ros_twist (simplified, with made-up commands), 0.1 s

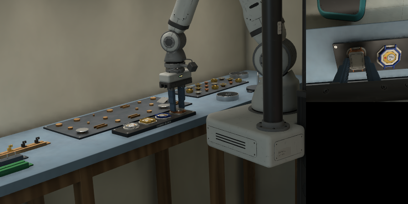R 342 173 30, 0 0 -100, -18 98 0, 31. Camera -1034 1130 454, 82 -52 -23, -54 -84 -6

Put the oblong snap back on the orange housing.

twist: {linear: {x: 0.000, y: 0.000, z: 0.000}, angular: {x: 0.03, y: 0.02, z: 0.04}}
gripper: {position: 0.035}
